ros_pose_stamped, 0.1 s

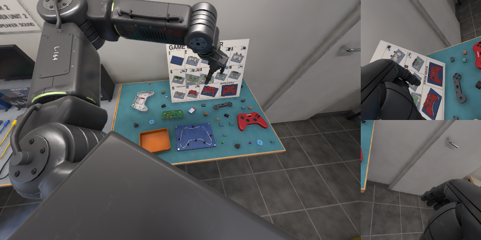R 350 -456 290, 0 0 -100, 100 0 0, 81, tips 13 -10 103, 18 89 104, 3 89 105, -11 90 102, -24 88 86. L 505 101 267, 0 0 -100, -94 35 -1, 50, tips 13 3 105, 13 -82 106, 5 -36 62, -8 -34 55, -18 -33 50. Base. Head 29 59. Camera 112 32 570, 45 25 -85, 48 -88 0
right_pose: {position: {x: 0.3499, y: -0.4560, z: 0.2901}, orientation: {x: -0.707, y: -0.707, z: -0.001, w: 0.002}}
right_gripper: {position: 0.0806}
right_thumb: {thumb_x: 0.0125, thumb_y: -0.0103, thumb_z: 0.1033}
right_index: {index_x: 0.0178, index_y: 0.0890, index_z: 0.1043}
right_middle: {middle_x: 0.0033, middle_y: 0.0895, middle_z: 0.1053}
right_ring: {ring_x: -0.0106, ring_y: 0.0899, ring_z: 0.1022}
right_little: {little_x: -0.0237, little_y: 0.0878, little_z: 0.0858}
left_pose: {position: {x: 0.5047, y: 0.1006, z: 0.2668}, orientation: {x: -0.572, y: 0.821, z: -0.003, w: 0.000}}
left_gripper: {position: 0.0498}
left_thumb: {thumb_x: 0.0128, thumb_y: 0.0031, thumb_z: 0.1054}
left_index: {index_x: 0.0129, index_y: -0.0821, index_z: 0.1059}
left_middle: {middle_x: 0.0050, middle_y: -0.0364, middle_z: 0.0624}
left_ring: {ring_x: -0.0084, ring_y: -0.0336, ring_z: 0.0551}
left_little: {little_x: -0.0181, little_y: -0.0328, little_z: 0.0497}
base: {forward: 0.0000, left: 0.0000, turn_left: 0.000}
head: {pan: 0.502, tilt: 1.024}

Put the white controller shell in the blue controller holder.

right_pose: {position: {x: 0.3501, y: -0.4560, z: 0.2900}, orientation: {x: -0.707, y: -0.707, z: 0.000, w: 0.001}}
left_pose: {position: {x: 0.4840, y: 0.1771, z: 0.2484}, orientation: {x: -0.494, y: 0.869, z: 0.002, w: 0.001}}
left_gripper: {position: 0.0536}
left_thumb: {thumb_x: 0.0128, thumb_y: 0.0059, thumb_z: 0.1049}
left_index: {index_x: 0.0130, index_y: -0.0844, index_z: 0.1058}
left_middle: {middle_x: 0.0050, middle_y: -0.0365, middle_z: 0.0629}
left_ring: {ring_x: -0.0085, ring_y: -0.0339, ring_z: 0.0545}
left_little: {little_x: -0.0179, little_y: -0.0329, little_z: 0.0500}
base: {forward: 0.0001, left: -0.0001, turn_left: 0.000}
